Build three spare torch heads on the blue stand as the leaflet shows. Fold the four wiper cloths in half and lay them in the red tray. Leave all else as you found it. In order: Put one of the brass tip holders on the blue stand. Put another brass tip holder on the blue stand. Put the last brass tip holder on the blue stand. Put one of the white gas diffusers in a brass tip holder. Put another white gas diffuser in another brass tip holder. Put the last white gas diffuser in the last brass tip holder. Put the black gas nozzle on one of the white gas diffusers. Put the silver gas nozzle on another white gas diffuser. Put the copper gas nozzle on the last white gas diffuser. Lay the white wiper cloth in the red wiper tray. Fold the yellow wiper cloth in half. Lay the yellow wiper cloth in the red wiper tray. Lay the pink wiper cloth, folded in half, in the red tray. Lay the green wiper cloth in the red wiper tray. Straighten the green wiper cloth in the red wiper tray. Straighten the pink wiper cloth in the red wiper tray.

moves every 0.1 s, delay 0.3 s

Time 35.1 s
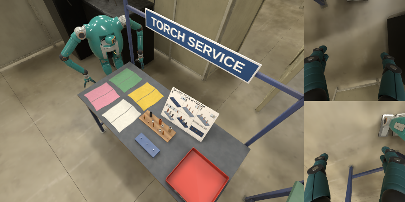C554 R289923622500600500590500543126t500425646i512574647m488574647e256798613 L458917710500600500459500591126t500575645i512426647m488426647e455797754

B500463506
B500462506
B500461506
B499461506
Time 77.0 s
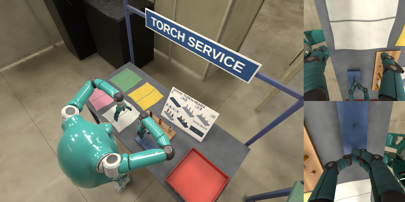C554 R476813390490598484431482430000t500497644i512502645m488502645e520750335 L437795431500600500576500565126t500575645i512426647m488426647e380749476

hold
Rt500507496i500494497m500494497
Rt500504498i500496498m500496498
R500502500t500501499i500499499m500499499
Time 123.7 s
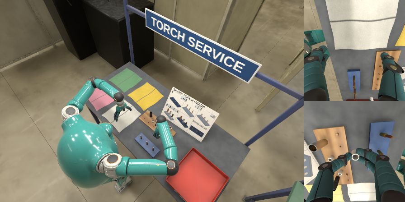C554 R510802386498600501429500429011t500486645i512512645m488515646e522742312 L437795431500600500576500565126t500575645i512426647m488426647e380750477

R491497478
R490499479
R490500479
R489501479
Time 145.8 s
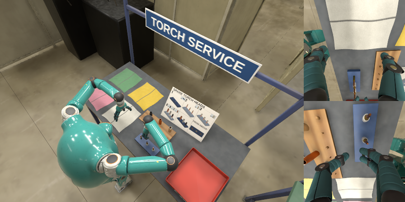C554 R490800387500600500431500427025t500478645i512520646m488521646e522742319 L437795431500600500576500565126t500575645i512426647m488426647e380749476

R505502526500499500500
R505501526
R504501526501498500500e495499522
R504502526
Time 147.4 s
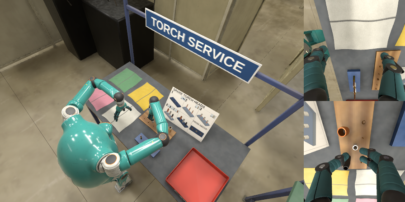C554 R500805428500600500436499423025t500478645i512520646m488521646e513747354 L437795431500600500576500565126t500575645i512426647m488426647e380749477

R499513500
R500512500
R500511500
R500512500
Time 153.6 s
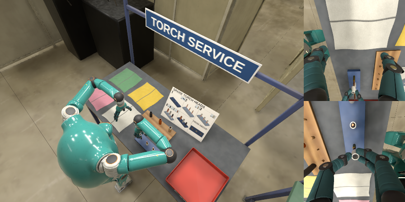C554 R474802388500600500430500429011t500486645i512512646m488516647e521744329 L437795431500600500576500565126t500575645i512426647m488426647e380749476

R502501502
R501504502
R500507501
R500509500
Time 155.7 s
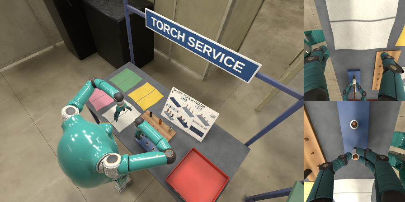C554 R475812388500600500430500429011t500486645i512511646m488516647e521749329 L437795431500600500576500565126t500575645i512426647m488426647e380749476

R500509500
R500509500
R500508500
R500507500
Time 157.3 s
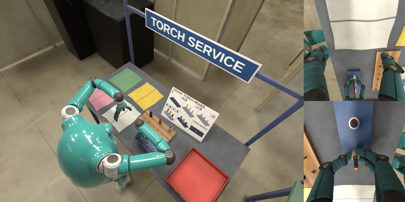C554 R475819388500600500430500429010t500486645i512511645m488515646e521754329 L437795430500600500576500565126t500575645i512426647m488426647e380749476

Rt500497500i500504500m500503500
Rt500496500i500505500m500504500
Rt500490500i500510501m500509500
Ri500510501m500507500
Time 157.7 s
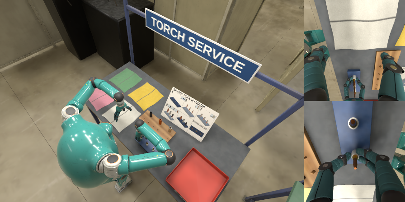C554 R474819388500600500430500429014t500484646i512513645m488517646e521754329 L437795430500600500576500565126t500575645i512426647m488426647e380749476

Ri500508501
hold
hold
hold
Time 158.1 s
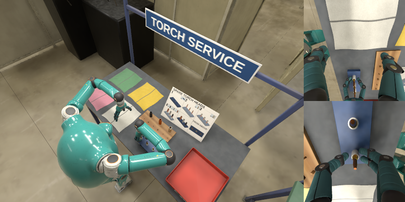C554 R474819388500600500430500429029t500476646i512521646m488524647e521754329 L437795431500600500576500565126t500575645i512426647m488426647e380749476

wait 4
R500488500
R500475500
R500470500
R500472500
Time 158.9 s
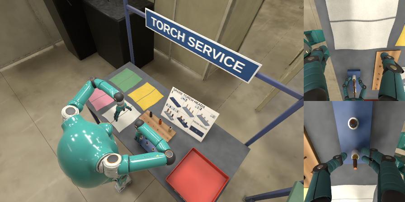C554 R474819388500600500430500429034t500473646i512525646m488525647e521753329 L437795431500600500576500565126t500575645i512426647m488426647e380749476

R502475505
R505478510
R509485517
R512492522
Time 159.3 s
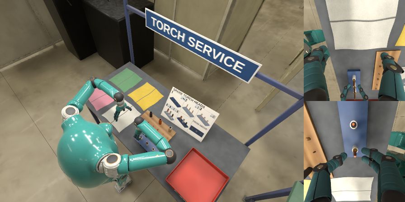C554 R474807388500600500430500429034t500473646i512525646m488525647e521747329 L437795431500600500576500565126t500575645i512426647m488426647e380749476

R513495525
R513496526
R512498526
R511499526
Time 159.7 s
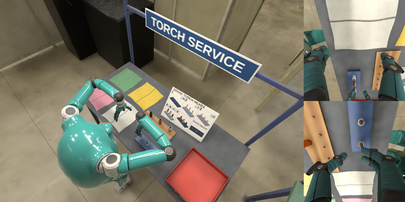C554 R479800396500600500430500429035t500473646i512525646m488525647e520744334 L437795431500600500576500565126t500575645i512426647m488426647e380749476

R510500526
R509501527
R509501527e493498519
R508500527e492497519
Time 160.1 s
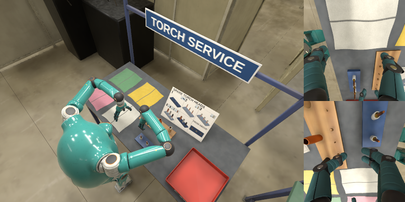C554 R484799408500600500430500429035t500473646i512525646m488525647e518744342 L437795431500600500576500565126t500575645i512426647m488426647e380749476

R508500527
R508500527
R507501527
R507501527
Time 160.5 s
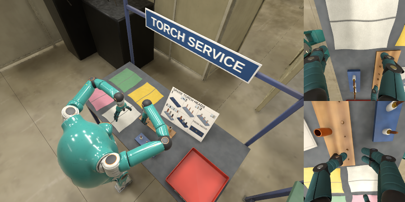C554 R488800420500600500430500429035t500473646i512525646m488525647e514744351 L437795431500600500576500565126t500575645i512426647m488426647e380749476

R508501527
R508501527
R508504527
R508507524
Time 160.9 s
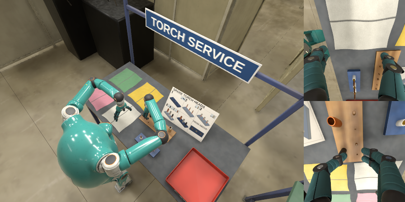C554 R492800432500600500430500429035t500473646i512525646m488525647e509744361 L437795431500600500576500565126t500575645i512426647m488426647e380749476

R505506514
R501502505
hold
hold
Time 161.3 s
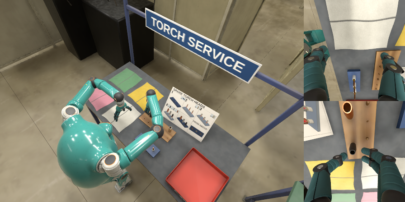C554 R495802443500600499430500429035t500473646i512525646m488525647e503745369 L437795431500600500576500565126t500575645i512426647m488426647e380749476

R501505500
R501510500
R500512499
R500511500
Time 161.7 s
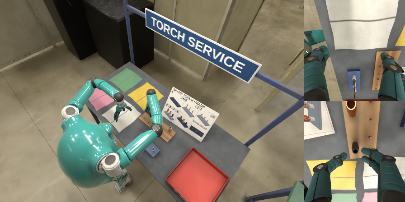C554 R495802443501600500430501429035t500473646i512525646m488525647e503745369 L437795430500600500576500565126t500575645i512426647m488426647e380749476

R500512500
R500512500
R500512500
R500511500
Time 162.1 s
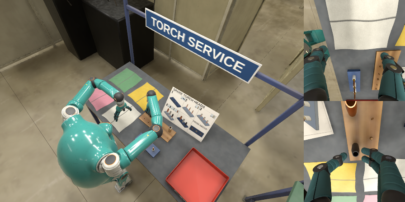C554 R495807443501600500430500429035t500473646i512525646m488525647e503748369 L437795431500600500576500565126t500575645i512426647m488426647e380749476

R500512500
R500512500
R500512500e500503500
R500510500
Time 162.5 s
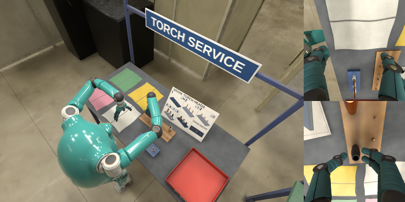C554 R495812443501600500430500429035t500473646i512525646m488525647e502751369 L437795431500600500576500565126t500575645i512426647m488426647e380749476

R500506500
R500502500
hold
hold
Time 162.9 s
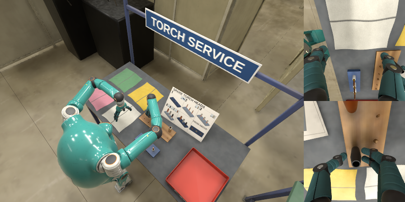C554 R495817443501600500430500429035t500473646i512525646m488525647e502752369 L437795431500600500576500565126t500575645i512426647m488426647e380750477

R500500499t500509500i500493501m500492500
Rt500502499i500499500m500499499
R500500499t500506498i500496499m500495499
Rt500505500i500495500m500495500
Rt500503501i500496501m500497501
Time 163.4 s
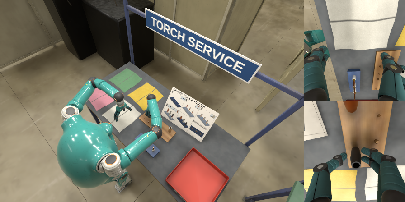C554 R495817443501600500430500429028t500477646i512522647m488522647e502753368 L437795431500600500576500565126t500575645i512426647m488426647e380749477

Rt500503501i500496501m500501501
Rt500501499i500499499m500498499
Rt500505498i500497498m500495498
Rt500508496i500495497m500491497
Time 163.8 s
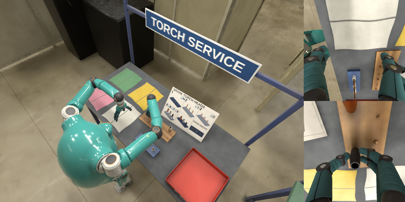C554 R495817443501600500430500429021t500481645i512519647m488520647e502753368 L437795431500600500576500565126t500575645i512426647m488426647e380749477

Rt500509497i500494498
Rm500491497
Rm500490497
Rt500506498i500498500m500491498
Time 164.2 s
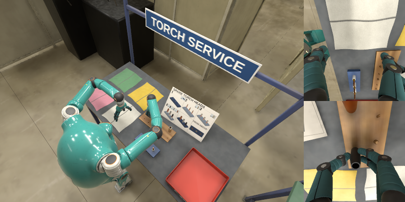C554 R495818443501600500430500429018t500483645i512515645m488520646e502753368 L437795431500600500576500565126t500575645i512426647m488426647e380749477

Rt500505499i500499500m500493498
hold
hold
R500488500t500506498i500498499m500492498
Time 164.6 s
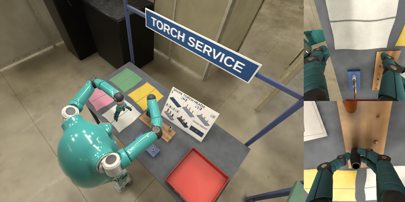C554 R495818443501600500430500429016t500483645i512514645m488520646e502753368 L437795431500600500576500565126t500575645i512426647m488426647e380749477

R499476499
R498472495
R496476489
R493479484t500508497i500496499m500491497
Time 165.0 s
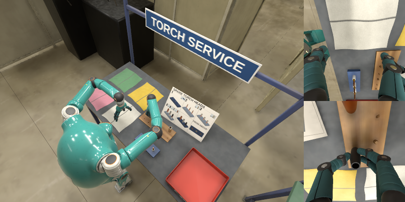C554 R495816443500600500430500429017t500483645i512514645m488520647e503752368 L437795431500600500576500565126t500575645i512426647m488426647e380750477

R492483480t500509497m500490497
R493487477i500495499
R494490476t500510497m500489497
R496492474e513493479
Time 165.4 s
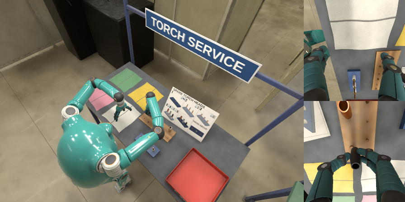C554 R493804437501600500430501429016t500483645i512514645m488520647e508746362 L437795431500600500576500565126t500575645i512426647m488426647e380749477

R499494473
R501494473
R501495472t500508497m500490497
R502496472i500496499
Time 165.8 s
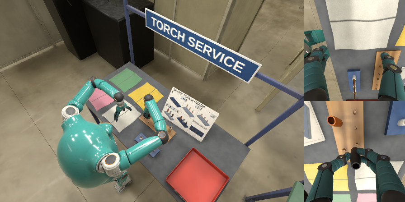C554 R490800428501600500430501429016t500484645i512514646m488520647e512744356 L437795431500600500576500565126t500575645i512426647m488426647e380750477

R504496473t500507497i500497499
R505496473m500491497
R505497473
R505498473
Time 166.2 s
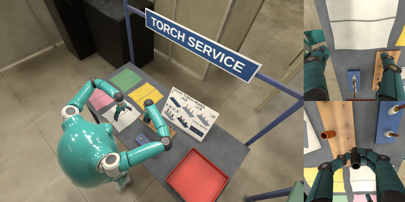C554 R491798414500600500430501429016t500484645i512514646m488520647e518742342 L437795431500600500576500565126t500575645i512426647m488426647e380749477

R505498473
R505498472t500508497i500496498m500490497
R505497472
R505498473
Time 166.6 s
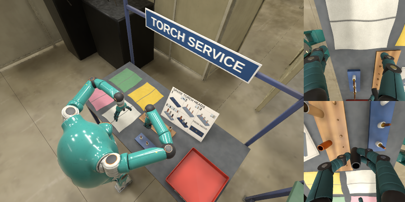C554 R493796403500600500430500429016t500483645i512514646m488520647e520742333 L437795431500600500576500565126t500575645i512426647m488426647e380749477

R505499473e501492472
R505499473t500509497
R505499473
R504500472
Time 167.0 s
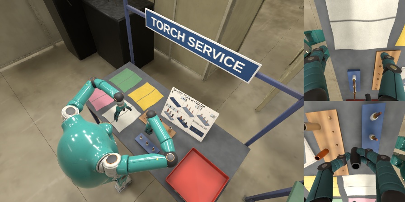C554 R496796390500600500430500429016t500483645i512513645m488519647e522739318 L437795431500600500576500565126t500575645i512426647m488426647e380749477

R504499472
R503501473
R503504473
R503507474
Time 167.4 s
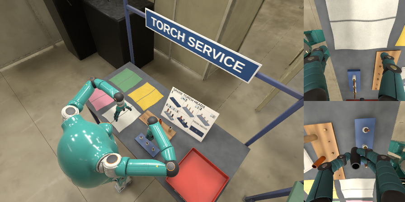C554 R497795379500600500430500429016t500483645i512513645m488520647e522737308 L437795431500600500576500565126t500575645i512426647m488426647e380749477

R503508476
R501505485
R500502495
hold
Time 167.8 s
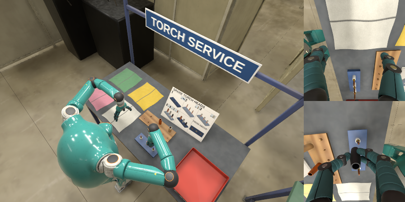C554 R499797367500600500430500429016t500483645i512513645m488520647e519735295 L437795431500600500576500565126t500575645i512426647m488426647e380749476

hold
R501500499
R502501498501500502500
R503502498
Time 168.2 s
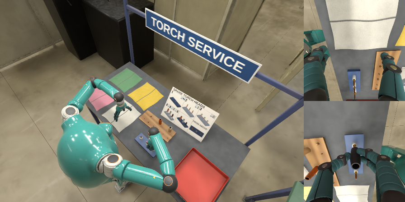C554 R499799363500600500430500429016t500483645i512514645m488520647e518734290 L437795431500600500576500565126t500575645i512426647m488426647e380749476

R503502498501500502500
R501505499
R500509500
R500511500
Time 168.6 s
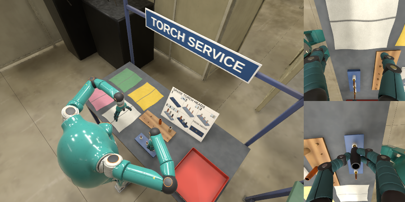C554 R500799362498600501430499429016t500483645i512513645m488520647e517734288 L437795430500600500576500565126t500575645i512426647m488426647e380749476

R500511500
R500511500
R500511500
R500509500
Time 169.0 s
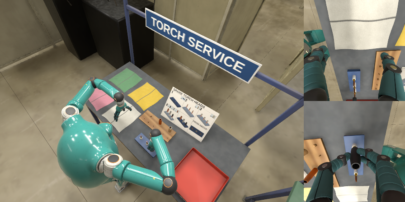C554 R500803362497600502430499429016t500483645i512513645m488520647e517735288 L437795431500600500576500565126t500575645i512426647m488426647e380749476

R500507500
hold
R500501500
hold
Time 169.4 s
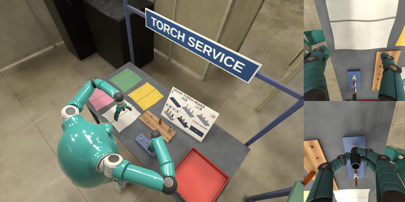C554 R500808362497600502430499429016t500483645i512514645m488520647e518738289 L437795431500600500576500565126t500575645i512426647m488426647e380749476

hold
R499500501
R499501502
R499501502
R499501501
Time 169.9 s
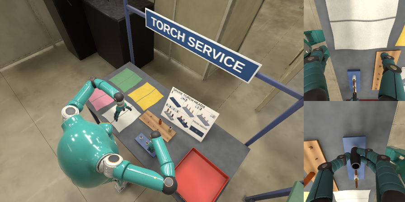C554 R500808362497600502430499429016t500483645i512513645m488520647e518738289 L437795431500600500576500565126t500575645i512426647m488426647e380749476

R499500501
hold
hold
hold
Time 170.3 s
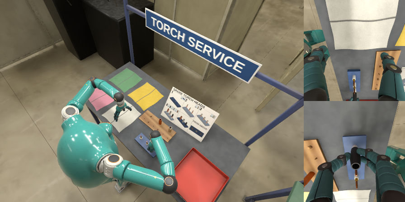C554 R499809363497600502430499429016t500483645i512514645m488520647e518739290 L437795431500600500576500565126t500575645i512426647m488426647e380749476

R500501500
R500502500
R500503500
R500503500
R500503500
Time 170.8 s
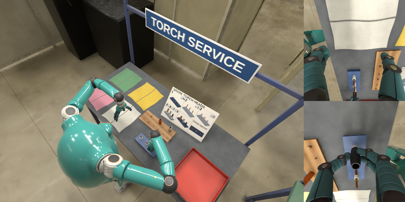C554 R499809363497600502430499429016t500483645i512514645m488520647e518739290 L437795431500600500576500565126t500575645i512426647m488426647e380749476

R500503500
R500503500
R500503500
hold
